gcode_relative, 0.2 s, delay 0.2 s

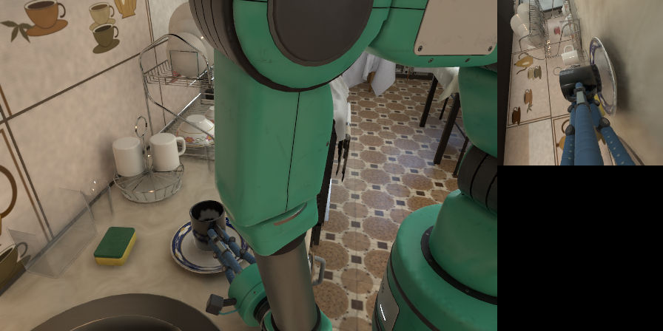R 528 0 73, 72 -70 0, -35 -36 -86, 17. Camera 326 521 607, 21 -82 -53, -97 -24 0

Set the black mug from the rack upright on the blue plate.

G91 G1 X0.1 Y0.1 Z-4.3 A0.6 B0.2 C0.0 S31.7
